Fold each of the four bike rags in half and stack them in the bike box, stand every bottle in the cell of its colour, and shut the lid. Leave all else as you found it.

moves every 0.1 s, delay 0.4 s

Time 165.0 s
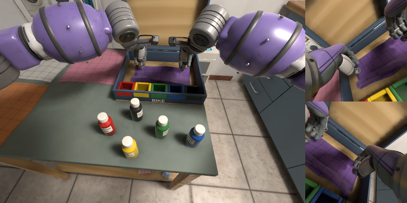C552 R530581361500600501503499600005t516539622i521558624m504560624r487561621e588539287 L489581365500600501486501401010t515465624i521440625m504440625r487439622e420534301 E505552

R500507500 L500507500
Rt500499500e501498500 L500504500
R500501500
Lt500501500
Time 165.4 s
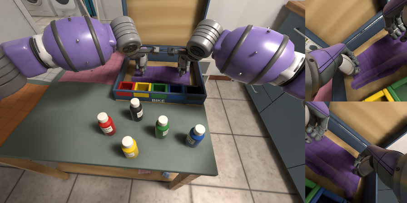C552 R530588362500600502503498600009t515536624i521559625m504560625r487561621e587542287 L490588365500600501486501401009t515464624i521440626m504439625r487439622e421538301 E505552

hold
R500501500m500500499
R500501502t500499499 L500501503e501496501
R500501505 L500501506
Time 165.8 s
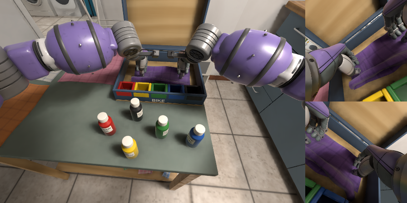C552 R530589362500600502503498600012t515534625i521560625m504561626r487561621e587542287 L490590365500600502486502401012t515466624i521439625m504439625r487439622e421539301 E505552

R501501509t500499499 L500500508
R501501510t500499500 L501500510t500501501
R501500511t500502500i500498500r500496500 L501501511
R501500511t501507499i500496499m500499500r500494500 L501501511
R501501509t501511497i500494498m500498499 L500501509t500499500
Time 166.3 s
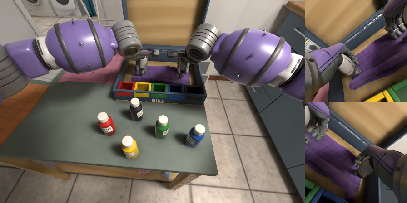C552 R530590363500600502504498600012t515533624i521560625m504561625r487561621e587542287 L490590366500600501486502401012t515467624i521440625m504439625r487439622e421538302 E505552

R500500506 L501501506
R500500503t500504499i500498500m500499500r500498500 L500501503t500498499
Rt499492503i500506502m500502502r500505500 Lt500498499
Lt501498499
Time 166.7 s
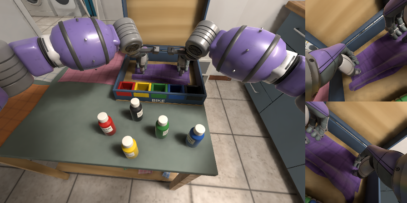C552 R531590367500600501503499600010t515534624i521558625m504560625r487558621e584542289 L490590371500600501486501401014t515469625i521440625m504439625r487439622e424538303 E505552

Rm500501501
Rt500496501i500503500m500501500
Ri500501500 Lt500499500
R500496500t500497500 L500496500
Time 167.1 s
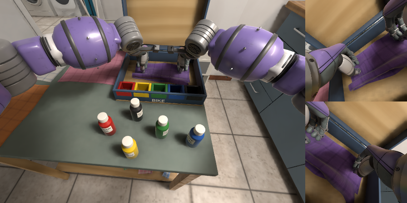C552 R531590369500600502504498600002t516540622i521555624m504559625r487556621e583542289 L490590372500600501486501401013t515468624i521439625m504439625r487439622e425538303 E505552

R500489500t500496500 L500489500
R500480499t500498500 L500480499
R500474496t500501500 L500473496t500501500
R499470493 L500470493
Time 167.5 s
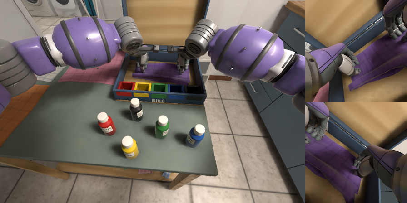C552 R531590368500600502504498600011t515534624i521560625m504560625r487561621e583542289 L490590372500600501486501401012t515466624i521439625m504439625r487439622e425538303 E505552

R499469491t500501500e506483499 L500469491e493483499
R499473490 L500473490
R500480492 L499480492
R500488496 L500488496
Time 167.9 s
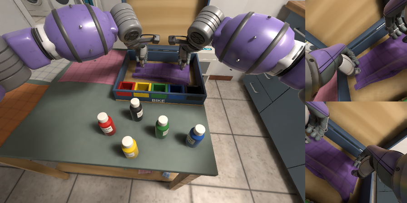C552 R531581367500600502504498600013t515532624i521561625m504561625r487561621e584539289 L490580371500600502486502401012t515466624i521439625m504439625r487439622e424534303 E505552

R499495499 L500495499
hold
R500500500
hold
